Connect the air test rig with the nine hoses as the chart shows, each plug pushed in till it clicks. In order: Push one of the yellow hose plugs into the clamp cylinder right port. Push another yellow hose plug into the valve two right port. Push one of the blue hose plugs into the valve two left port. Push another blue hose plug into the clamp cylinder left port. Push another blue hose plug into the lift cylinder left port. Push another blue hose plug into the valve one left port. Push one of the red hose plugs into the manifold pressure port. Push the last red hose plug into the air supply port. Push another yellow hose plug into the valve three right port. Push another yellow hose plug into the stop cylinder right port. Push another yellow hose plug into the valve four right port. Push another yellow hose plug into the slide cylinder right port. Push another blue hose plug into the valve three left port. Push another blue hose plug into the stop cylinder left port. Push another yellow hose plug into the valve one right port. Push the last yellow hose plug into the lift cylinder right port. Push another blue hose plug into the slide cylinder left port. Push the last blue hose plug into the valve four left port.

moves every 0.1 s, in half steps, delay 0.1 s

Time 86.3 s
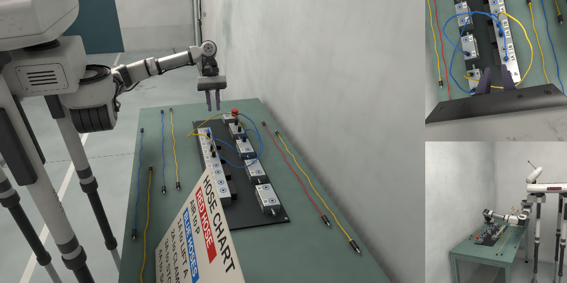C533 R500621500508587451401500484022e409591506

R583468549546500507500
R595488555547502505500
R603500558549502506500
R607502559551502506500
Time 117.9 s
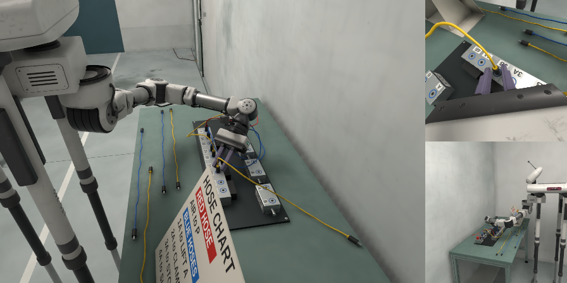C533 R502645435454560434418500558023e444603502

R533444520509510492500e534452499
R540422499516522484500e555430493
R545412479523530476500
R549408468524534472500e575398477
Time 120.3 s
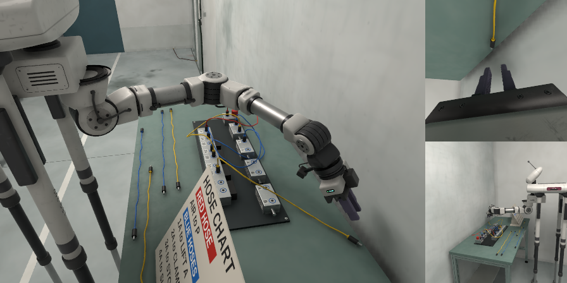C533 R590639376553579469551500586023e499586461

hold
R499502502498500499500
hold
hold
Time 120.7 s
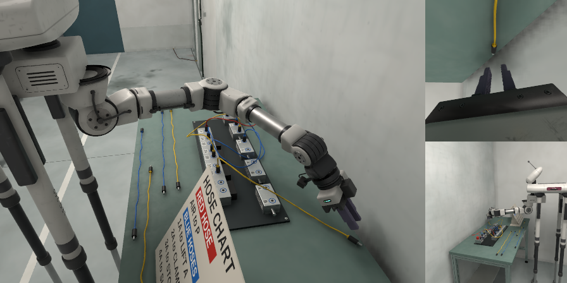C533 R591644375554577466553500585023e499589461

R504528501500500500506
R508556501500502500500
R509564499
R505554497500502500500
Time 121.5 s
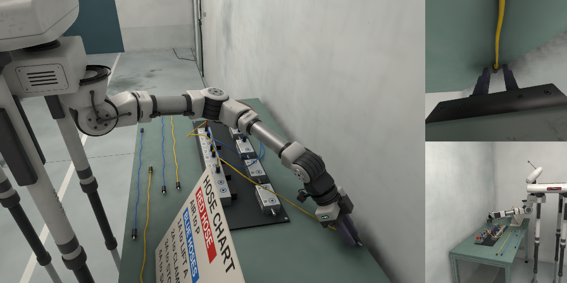C533 R592658375554577465555500584029e499597459

hold
R500504500499500502471
hold
hold
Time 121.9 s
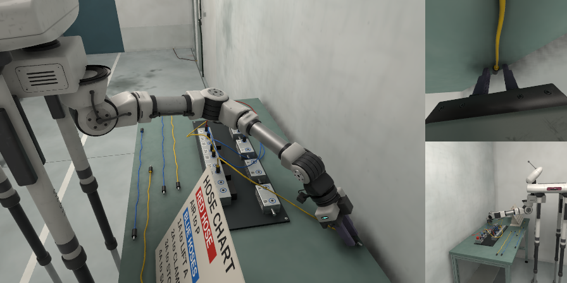C533 R592659375554576464555500584029e499597459

hold
R497504497500500500500
hold
hold
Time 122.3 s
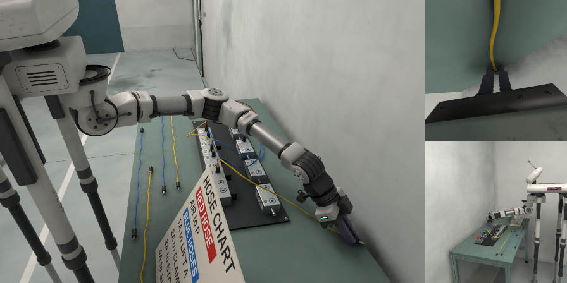C533 R592659375554576465555499584013e499597459

hold
R494472504501496504500
R487438508502492511500
R483412513507480523500
R480404516511468535500
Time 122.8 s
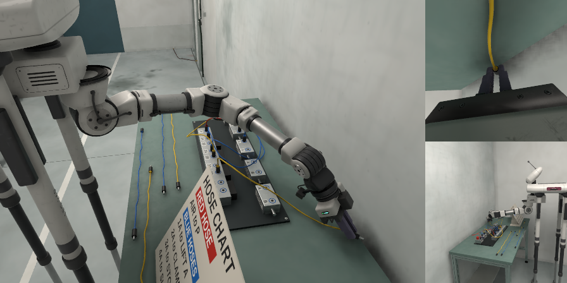C533 R591652376553578467552501585013e499593460

R480400516514462541500
R477398518513460542500
R473402518511460544500
R468408519511460544500e515444444
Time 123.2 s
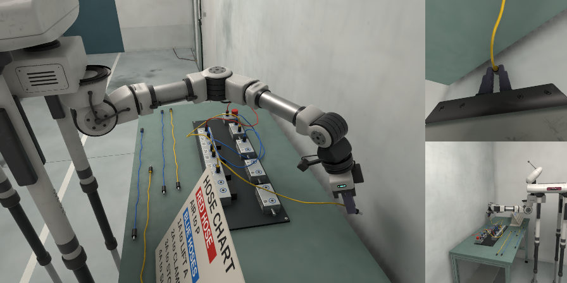C533 R587631380535593486527505596013e503575452

R459422522508460545500e509458454
R451438528504460544500
R442456535498460544500
R433470536494460544500
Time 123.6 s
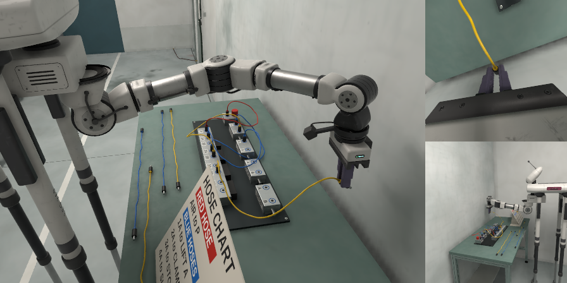C533 R578614384507600496496504600013e505566444

R425484540490460543500
R420494543488460542500
R420500545485460544500e476516566
R423504541485460544500e469510568
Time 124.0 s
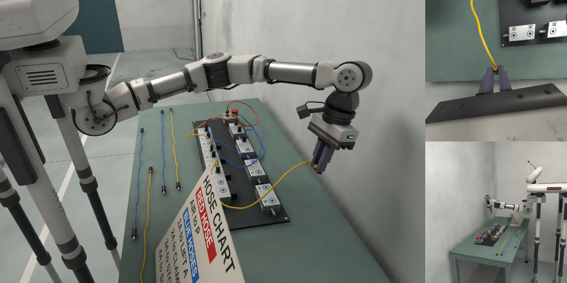C533 R562610392479597487466505594013e502567452

R431518536482460542500e466530571
R440538528478460541500e466554569
R456562519475460538500
R469578511474460533500
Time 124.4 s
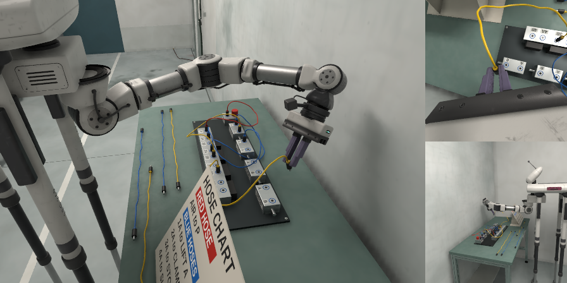C533 R548614400458584465439502579013e495573467

R477584507473464529500
R484582505478470522500
R493572502487482513500
R498556499
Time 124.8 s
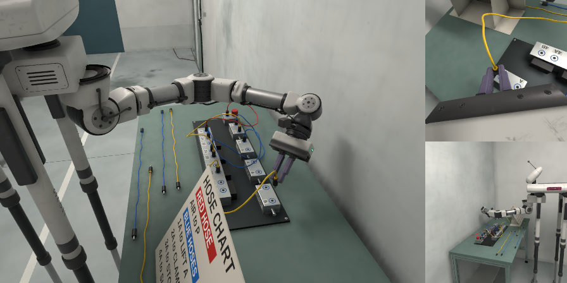C533 R542631401455566440420500560013e488592476

R500532500
R500512500500500500500
hold
hold
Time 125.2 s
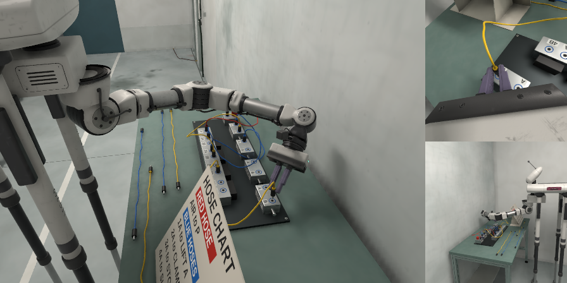C533 R542639401455564437419500558013e487597476

hold
hold
hold
hold
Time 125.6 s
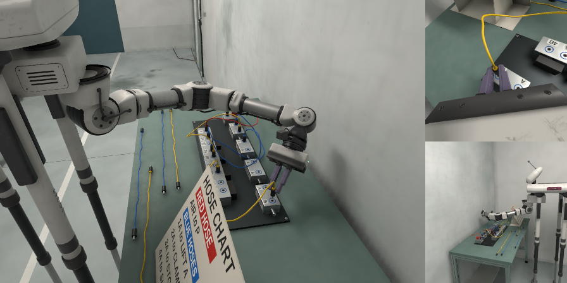C533 R542639401455563437419500558013e487597476

hold
hold
hold
R502506501
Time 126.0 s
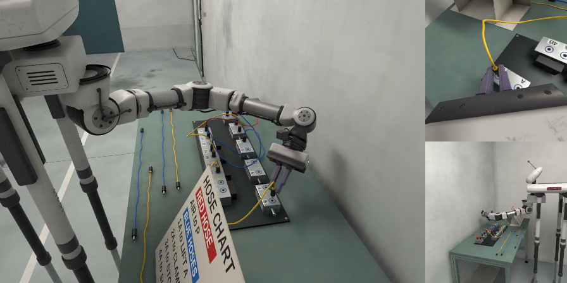C533 R542639401455563437419500558013e487597476

R501514503
R502516501
R502514501
R500512500
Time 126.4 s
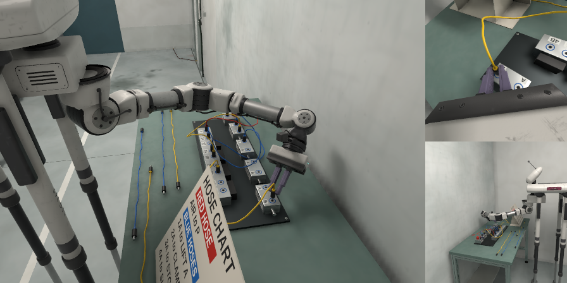C533 R542641402455563437419500558013e487598476

R500512500
R500510500
hold
hold
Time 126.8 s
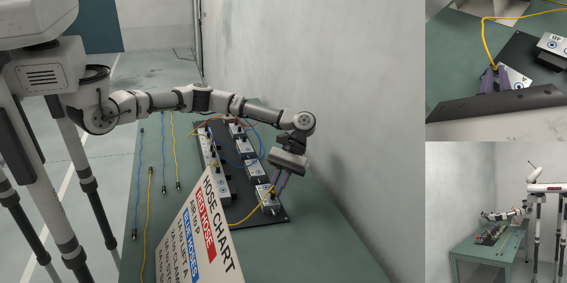C533 R542643402455563437419500558013e487599476

R500514500
R500522500
R500526500
R500530500
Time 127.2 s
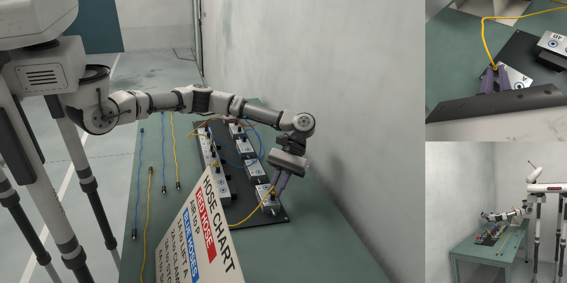C533 R542644402455562436419500558013e487600475

R500528500
R500520500
R500508500
R500498500
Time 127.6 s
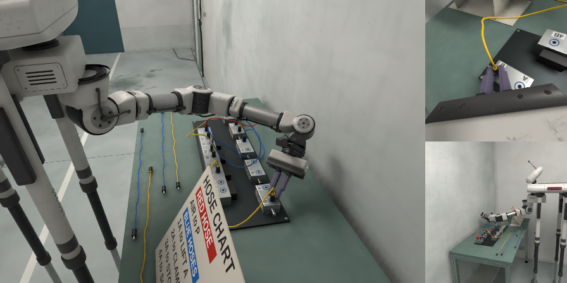C533 R542645402455562436419500558013e487601475

R500496500
hold
hold
hold
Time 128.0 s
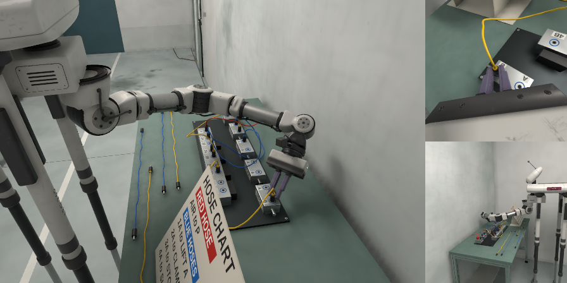C533 R542645401455564437419500558013e487600475

hold
R500494500500500500510
hold
hold
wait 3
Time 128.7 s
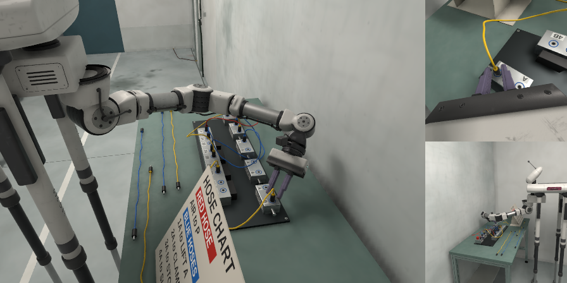C533 R542644401455564437419500558023e487599476

R507492511
R518470527503498499500
R521442532511494491500e497448516
R509416528527486484500e487412532
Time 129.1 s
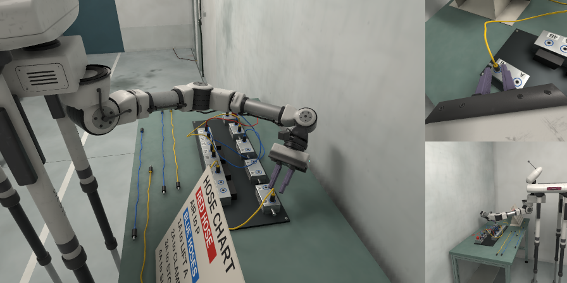C533 R544640405457565438418500557023e487597476

R500402525537482479500
R493402527542480476500
R482422540546478475500
R469450559548478476500
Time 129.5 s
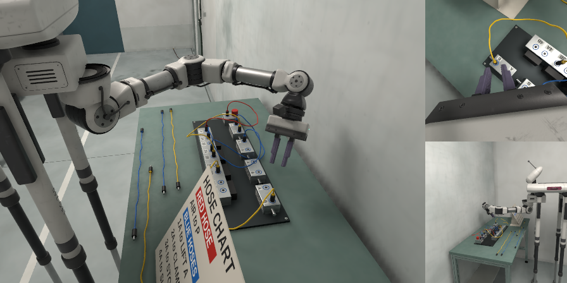C533 R544620411476586455411499545023e482576483

R460468575548478478500
R455472584548478482500
R462478568538484487500
R481488532519492494500
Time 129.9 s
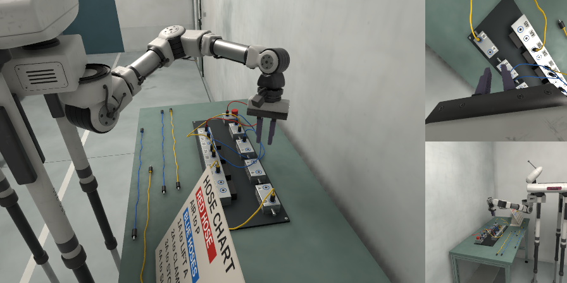C533 R535612427495599486405500530023e468555490

hold
hold
hold
hold
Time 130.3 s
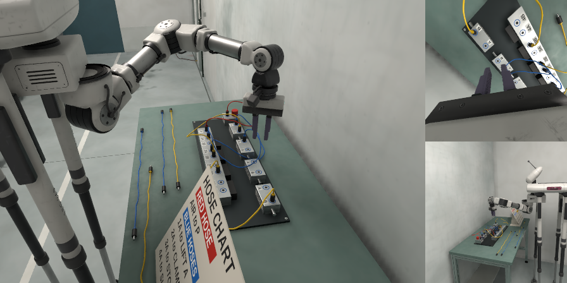C533 R534611429497600490404500528023e465551490

B497500500
B489501500
B477501500
R496496501 B464502500
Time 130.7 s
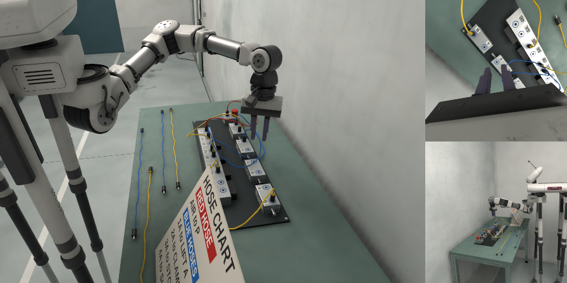C533 R532612429497599490404500528023e463551490

B454503500
B446504500
B440504500
B436503500
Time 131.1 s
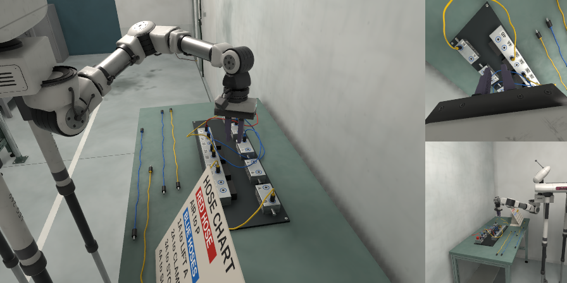C533 R511612425497599490404500528023e445551487

B435503500
B437504500
B441504500
B447503500
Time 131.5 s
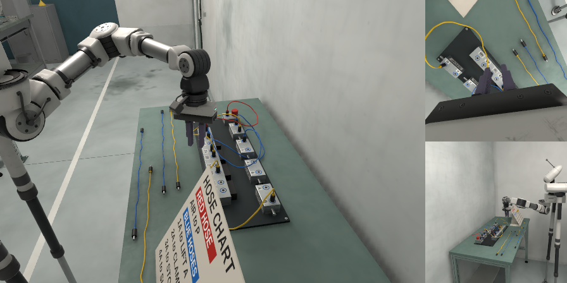C533 R483611420497599490404500528023e417551482

B455503500
B466502500
B478501500
B490500500
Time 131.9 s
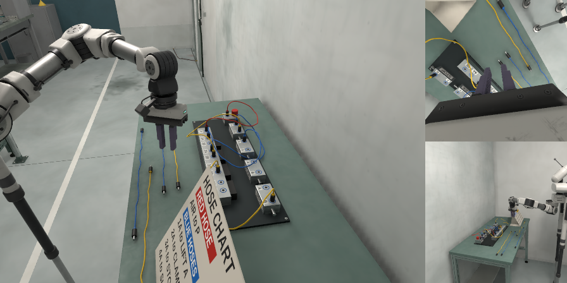C533 R466611417497600490404500528023e398551478

hold
hold
hold
hold
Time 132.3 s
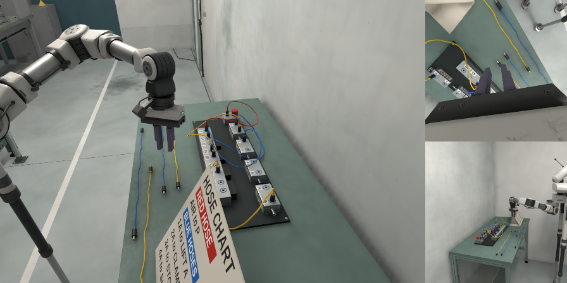C533 R465612417497599490404500528023e395551478

hold
hold
R473518542518490498500e473506518
R444530585536480493500e445504532
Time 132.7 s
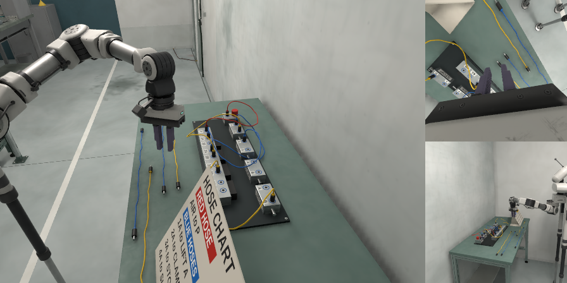C533 R464612418497600492404500527023e395551478

R429522605543476491500e433502535
R429512605547474493500e435482524
R437526593546474494500e457490515
R449546578546476496500e487508508
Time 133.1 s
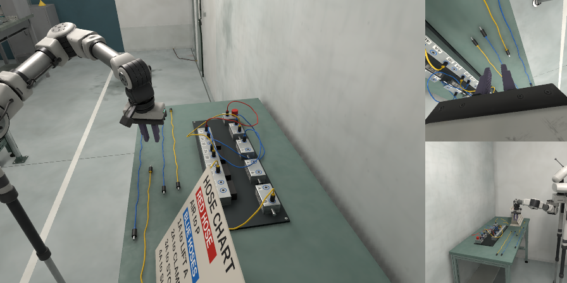C533 R449617439501597524400499509023e383550484

R462576557542476500500e522520499
R475598538540478501500e553524486
R486604523532484500500e564522479
R492594512521490501500e558524479
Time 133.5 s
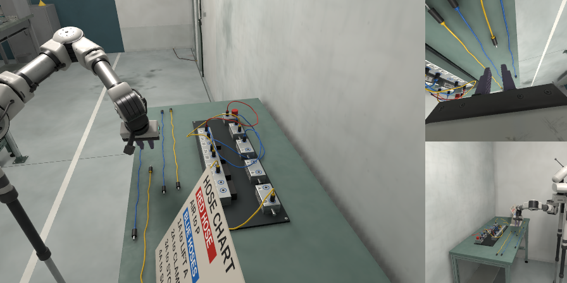C533 R442634450495586551400499492023e385554484

R494556504511494499500
R497518501
R500500500500500500500
hold
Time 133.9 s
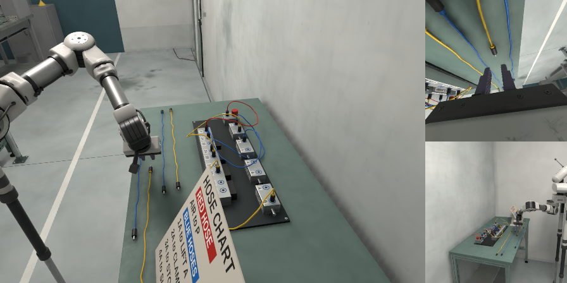C533 R441644451494582557401500488023e393557481

R501504498
R500528500500498500500
R500550500500496500500
R499556497500496500500
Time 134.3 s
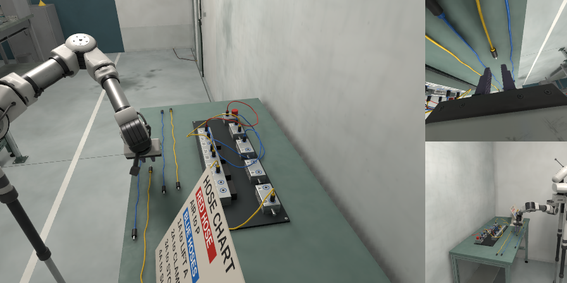C533 R441648451493582557401500488023e394559481

R499548497
R500536500498498499500
R500524500
R500512500
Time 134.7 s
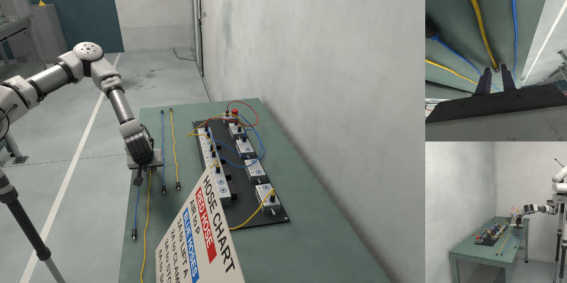C533 R441657451492582557401500485023e397565481

hold
hold
R500500500500500500477
hold
hold
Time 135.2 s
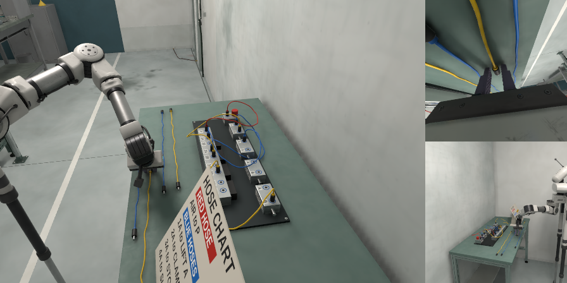C533 R441658451492582557401500485023e398566481

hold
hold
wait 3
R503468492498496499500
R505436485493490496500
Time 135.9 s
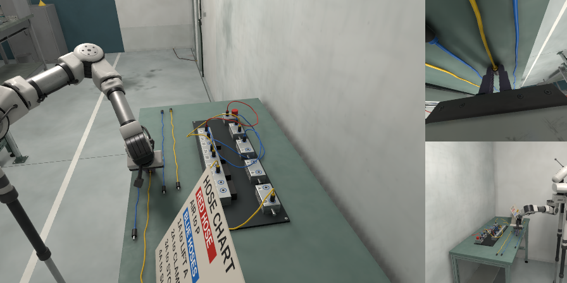C533 R441658451492582557401500486012e398566481

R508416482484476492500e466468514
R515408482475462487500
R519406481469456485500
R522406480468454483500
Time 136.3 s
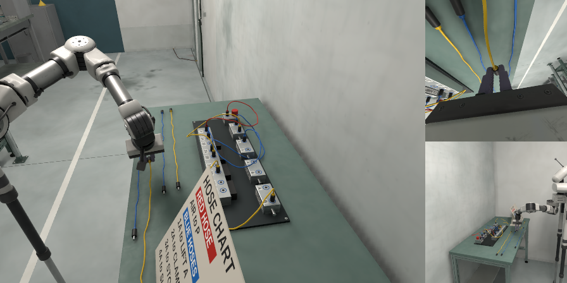C533 R443642447489588545405504469013e391560483

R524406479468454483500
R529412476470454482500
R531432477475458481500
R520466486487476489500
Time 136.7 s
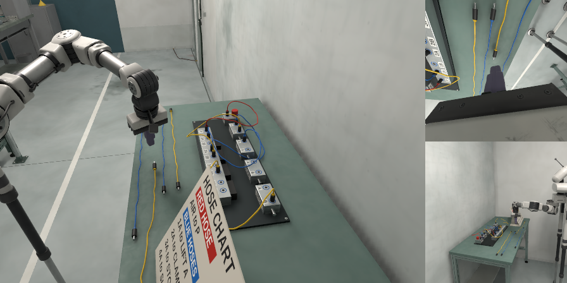C533 R448622443490598520421505438000e383556486

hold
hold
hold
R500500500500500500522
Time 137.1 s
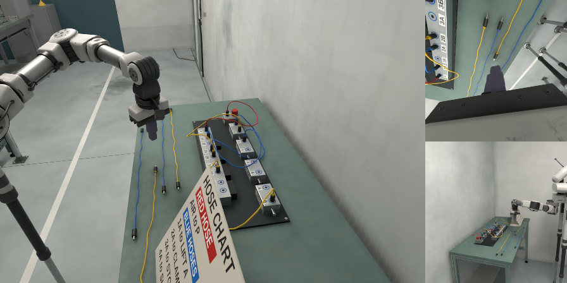C533 R450617441493599513429505430000e382555486

hold
hold
hold
hold
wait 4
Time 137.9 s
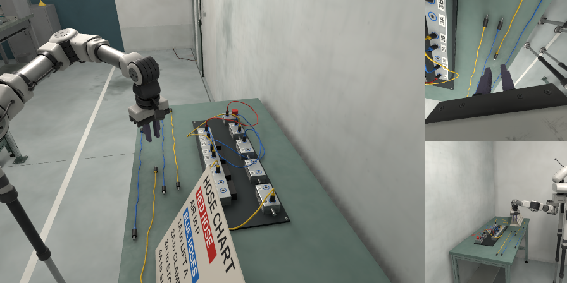C533 R450617441493599513429505430022e382555486

hold
R492496510503508505500
R480488529507522517500
R475498538516532522500
R480524533523538518500
